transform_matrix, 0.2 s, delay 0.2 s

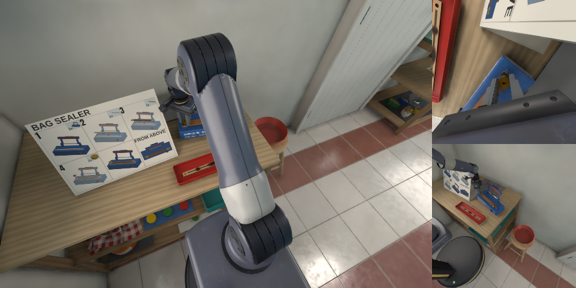R 595 42 95, 1 0 -100, 73 68 0, 25. Base. Head -22 54. Camera 9 127 724, 54 -22 -81, -37 -93 0
matrix: -0.681 0.732 0.005 0.595 0.732 0.681 -0.004 0.042 -0.006 0.002 -1.000 0.095; gripper: 0.025
base: 0.000 0.000 0.000
head: -0.379 0.949

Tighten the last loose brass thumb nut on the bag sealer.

matrix: -0.606 0.795 0.003 0.595 0.795 0.606 -0.005 0.041 -0.005 -0.001 -1.000 0.095; gripper: 0.000
